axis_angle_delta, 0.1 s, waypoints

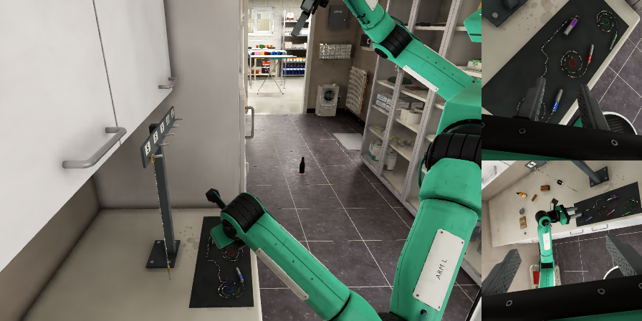R 523 228 681, 0 68 -73, 63 -57 -53, 110. L 481 559 141, 52 -28 -81, -25 -95 17, 42. Camera 20 988 671, 63 -65 -42, -72 -69 0

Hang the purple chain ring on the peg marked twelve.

right position: 0.0 -0.1 0.0; rotation: 0.12 -0.01 -0.99 0.5
left position: 6.0 -3.3 -1.5; rotation: 0.52 0.61 -0.59 17.8
